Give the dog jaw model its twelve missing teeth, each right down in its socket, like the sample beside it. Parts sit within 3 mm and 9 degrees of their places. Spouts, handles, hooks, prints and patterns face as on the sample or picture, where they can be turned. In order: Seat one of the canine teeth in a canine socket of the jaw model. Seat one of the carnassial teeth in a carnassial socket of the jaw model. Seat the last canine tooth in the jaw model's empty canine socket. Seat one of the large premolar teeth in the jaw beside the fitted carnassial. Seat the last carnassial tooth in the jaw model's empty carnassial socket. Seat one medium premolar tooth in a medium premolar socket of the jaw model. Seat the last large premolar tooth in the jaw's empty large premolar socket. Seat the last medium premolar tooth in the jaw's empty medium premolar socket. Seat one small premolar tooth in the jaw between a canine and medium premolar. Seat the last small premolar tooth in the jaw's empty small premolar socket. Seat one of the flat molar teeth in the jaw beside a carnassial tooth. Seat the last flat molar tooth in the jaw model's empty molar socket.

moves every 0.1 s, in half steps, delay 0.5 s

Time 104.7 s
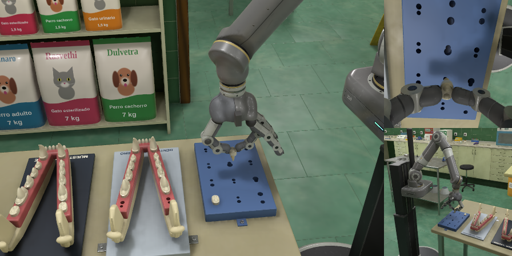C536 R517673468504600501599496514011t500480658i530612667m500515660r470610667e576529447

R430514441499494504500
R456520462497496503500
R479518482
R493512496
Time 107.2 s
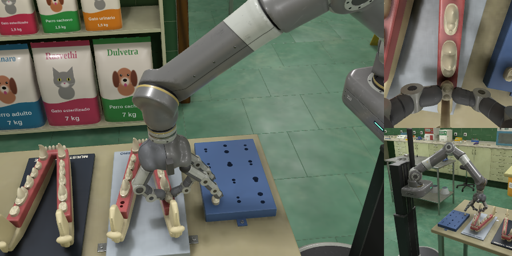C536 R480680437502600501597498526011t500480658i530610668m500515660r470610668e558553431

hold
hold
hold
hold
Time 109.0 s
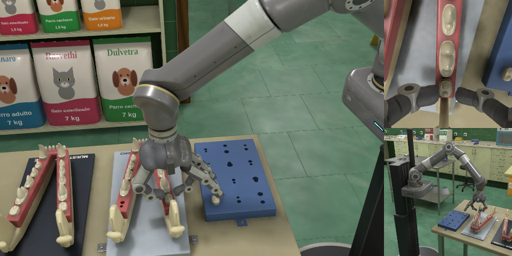C536 R481679437503600501597497525021t500476658i530612667m500520660r470611666e559552431

R561536522501510498500
R549542517501508498500i500504496r500503497
R535546512501506498500i500504497
R517542507
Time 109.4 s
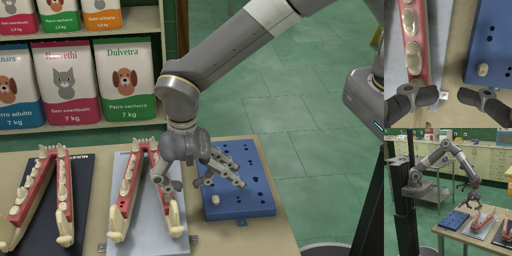C536 R493677441503600501598497518023t500476658i530624658m500522660r470622659e566545432

R506532502i500502498
R500522500
R500512500
R500506500
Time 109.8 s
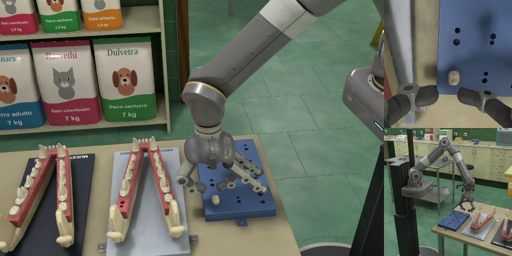C536 R506685446504600501599496510023t500476658i530622659m500522660r470621660e569543431

hold
hold
hold
Rt500505500m500495500r500502498
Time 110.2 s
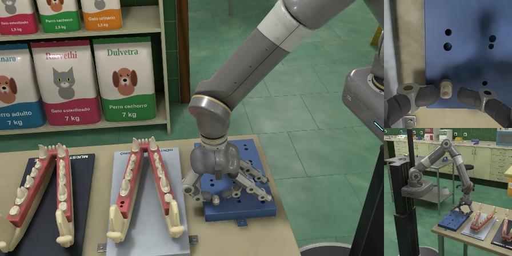C536 R508692446505600501599495509023t500476658i530625657m500522660r470623659e566546430

hold
Rt500505500m500495500
Rt500504500m500495500
Rt500498500m500495500
Rm500495500
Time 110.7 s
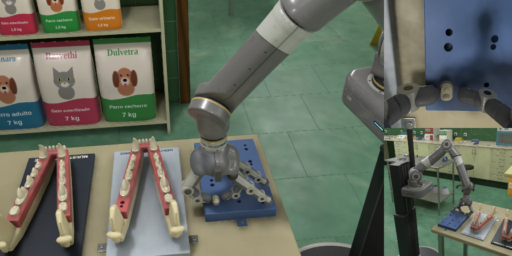C536 R508693446505600501599495509023t500476658i530625657m500522660r470623659e565547430

Rt500500499i500498501m500498499r500502498
Rt500503498i500494505m500499498r500499500
R500496500t500505498i500493506m500498498r500498502
R500490500t500504499i500494505r500498502
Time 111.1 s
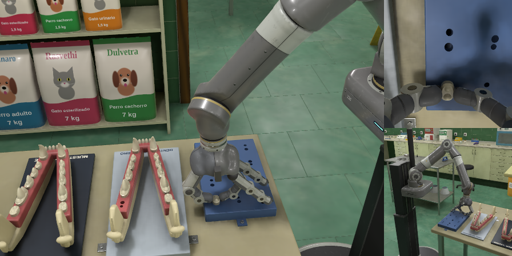C536 R508693446505600501599495509013t500480658i530625657m500516660r470622660e565547430

R500478500i500493505
R499462502i500493505r500499500
R494448500498492499500i500494504
R487436497498480499500r500499501
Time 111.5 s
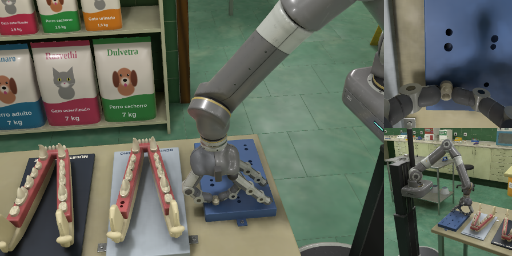C536 R508693446505600501599495509012t500479658i530622659m500515660r470619662e566547430

R474434493501462498500r500495504
R461440490501442498500
R448456486500422497500i500499501r500499501
R435470486500404497500
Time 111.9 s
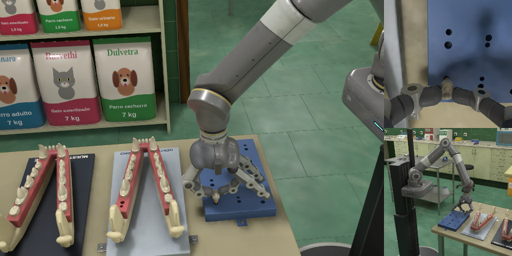C536 R508686446505600501599495510011t500480658i530614665m500515660r470617664e568544431

R431484485501396498500
R432496483500394500500r500502498
R432500483500392500500
R431500485500392500500
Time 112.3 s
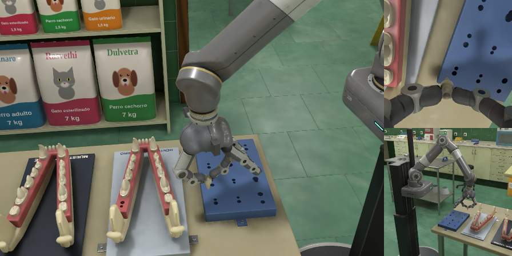C536 R501673445505600503589495545011t500480658i530611667m500515660r470613667e572538435

R429502483500392500500
R429502483500392500500
R431500485499394502500
R434500487499396502500
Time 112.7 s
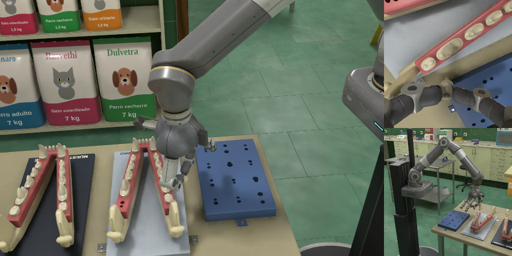C536 R486670441502600507530493595011t500480658i530610668m500515660r470615665e564540441

R437502487499400502500
R442508487499410502500
R451516489497424503500
R464524492497444503500
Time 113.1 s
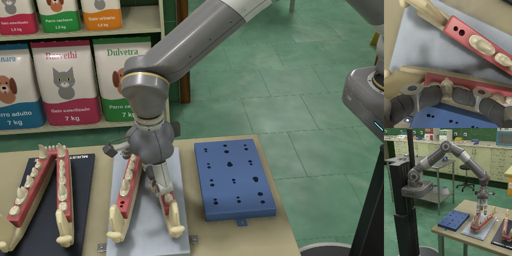C536 R470670438497600507449492586011t500480658i530610668m500515660r470612668e554546447

R480526496499464502500
R491520498499482502500
R497512497
hold
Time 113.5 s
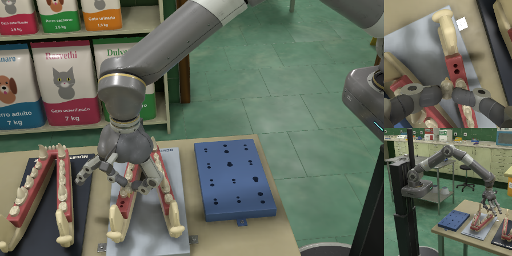C536 R457671435493600503405493530011t500480658i530610668m500515660r470612668e545552455

hold
hold
hold
R502500501
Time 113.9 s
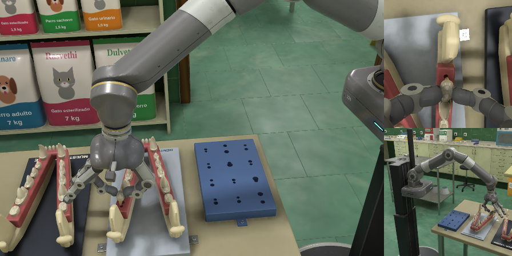C536 R452676435492600500401492506011t500480658i530610668m500515660r470612668e540557458

R502502501
R502506501
R502510501500498500500
R500512500
R500512500500500503500
R500514500
R500516500500500503500
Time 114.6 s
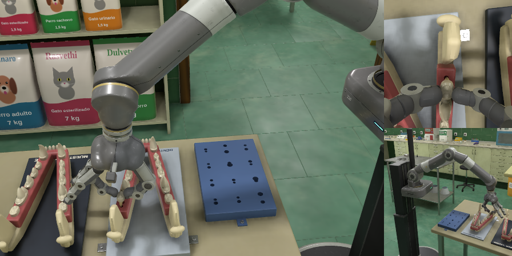C536 R453676434491600500401491507011t500480658i530610668m500515660r470612668e540558458

R500518500500500503500
R500520500500500503500
R500500500500500500500
hold
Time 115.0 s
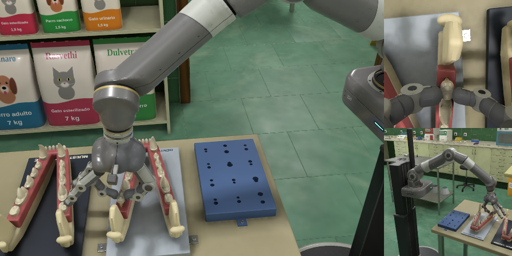C536 R453678434490600500401491506012t500481658i530610668m500515660r470612668e540558458

hold
hold
hold
hold
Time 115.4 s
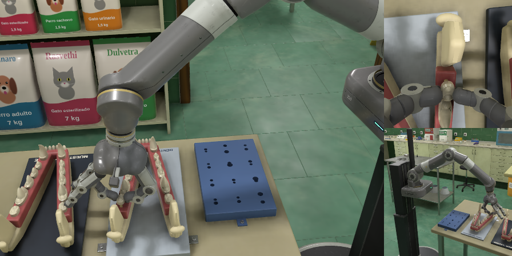C536 R452680434488599500401488506012t500481657i530610668m500516659r470612668e540558457

hold
R500502500500500503500i500498501m500495498r500503497
R497504500t500503499i500495503m500494498r500502499
R499506502500500503500i500493504r500501499
R503510500i500493504r500501499
R506512500500500503500m500494497
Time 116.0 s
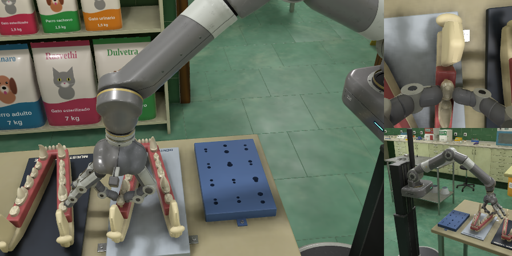C536 R452679434489599500401489506012t500481658i530610668m500516660r470612668e540558458

R503512500i500496502r500496502
R500514500r500495503
R497518500r500494503
R499518502r500494503
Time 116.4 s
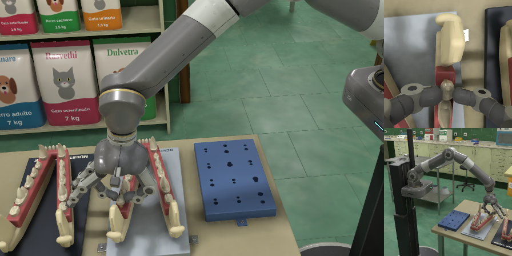C536 R452680434487599500401487506012t500481658i530605671m500516660r470612668e541557457

R500516500
R500516500r500495503
R500518500
R500518500
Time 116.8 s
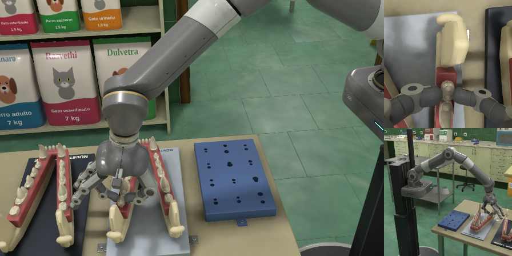C536 R453681434485599500401485506012t500481657i530601673m500516660r470608670e541557457

hold
hold
R500508500t500502500m500496499
R500502500t500501500m500499500
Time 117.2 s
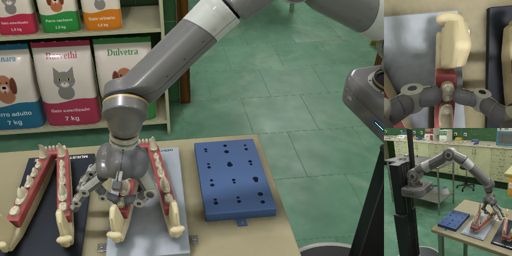C536 R452682434485599500401485506012t500481657i530601673m500516659r470602673e541558457

R500500500t500499500m500501500
R500500500t500497500m500503500
R500494500t500496500m500504500
R502488501t500495500m500504500
R509474502t500497500i500509495m500504500r500509495
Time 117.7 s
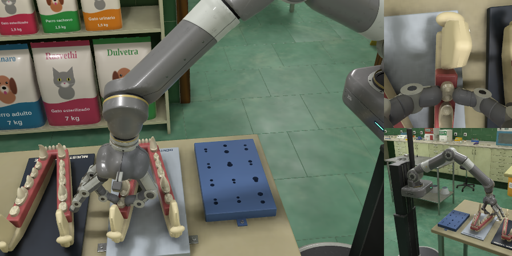C536 R452682434485599500401485506012t500480657i530601673m500516659r470600674e540558457

R519460506t500497500i500516490m500504500r500516490
R540446512t500491501i500519488m500510501r500516490
R561436519i500515489r500515489
R571430522i500509493r500511492
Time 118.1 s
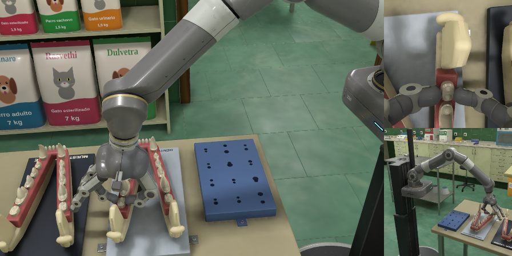C536 R452682434486599500401486506016t500478657i530601673m500518659r470600674e541558457

R574432522t500497500i500505496
R574444522r500504496
R568458522m500501500
R554472518i500500499r500503497
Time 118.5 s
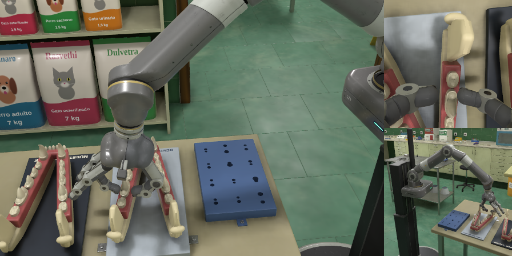C536 R457674436485599500401485506026t500474657i530614665m500523659r470613666e546549458

R536482510r500503497
R517492505i500501499r500503497
Rr500503497
Rr500503497
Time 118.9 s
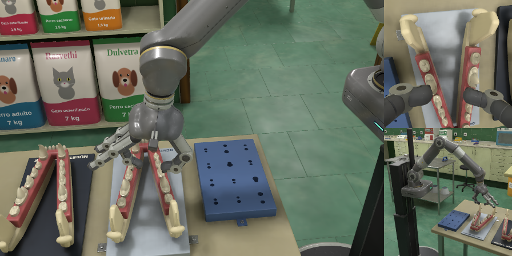C536 R473659440485599500401485506039t500468658i530624658m500530660r470623659e561533463

Rr500503497
hold
Rr500503497
Rr500507494
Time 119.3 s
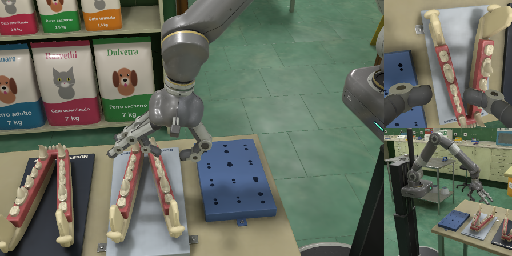C536 R482655443485599500401485506040t500467658i530624657m500530660r470620661e568527465

hold
hold
hold
hold
hold
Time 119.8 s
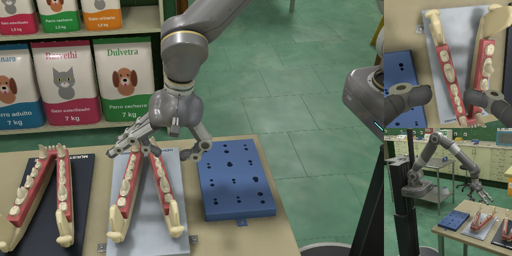C536 R482655443486599500401486506040t500467658i530625657m500530660r470618663e568528465

hold
hold
hold
hold
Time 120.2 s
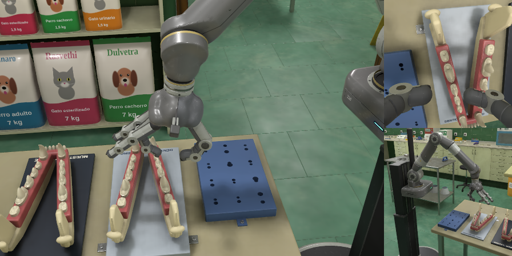C536 R482655443486599500401486506040t500467658i530625657m500530660r470624657e568528465

hold
hold
hold
hold
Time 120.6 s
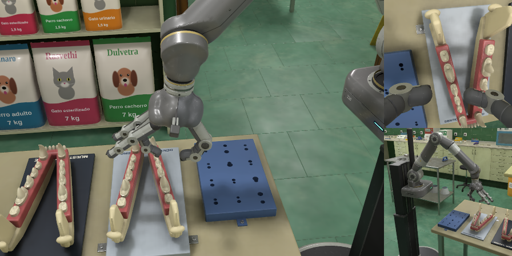C536 R482655443486599500401486506040t500467658i530625657m500530660r470625657e568528465

hold
hold
hold
hold
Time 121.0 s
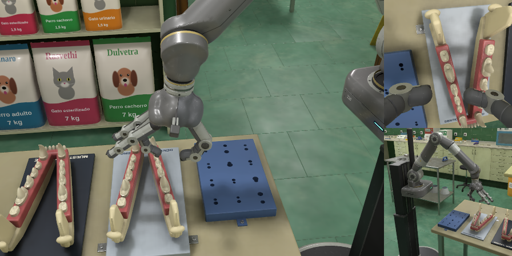C536 R482655443486599500401486506040t500467658i530625657m500530660r470625657e568528465

done
